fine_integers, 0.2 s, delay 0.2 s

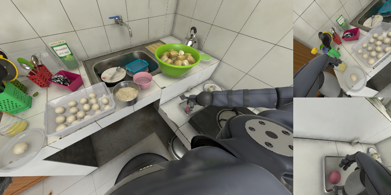R 336 -461 51, -13 0 -99, 81 -58 -10, 48, tips 15 15 125, 24 78 125, 7 78 126, -9 40 66, -21 39 59. L 321 351 423, 0 0 -100, -100 0 0, 96, tips 15 12 123, 21 -106 124, 4 -106 125, -13 -107 122, -28 -104 102. Head -24 52. Camera 119 -31 636, 56 -25 -79, -41 -91 0
33624,-46114,5053,-27343,-14117,1702,4817,1513,1515,12487,2400,7843,12539,650,7821,12563,-947,3985,6602,-2100,3931,5937,32130,35132,42332,22215,-22213,2,9600,1504,1200,12308,2111,-10566,12423,400,-10620,12530,-1255,-10689,12155,-2816,-10437,10222,-4198,9069

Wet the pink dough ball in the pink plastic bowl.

33411,-46096,2365,-27352,-14120,1682,4830,1515,1439,12474,2394,7875,12558,647,7816,12567,-948,3986,6601,-2081,3941,5941,32147,35125,42327,22217,-22207,-1,9600,1502,1198,12309,2112,-10565,12424,400,-10619,12530,-1257,-10691,12154,-2817,-10436,10223,-4179,9068
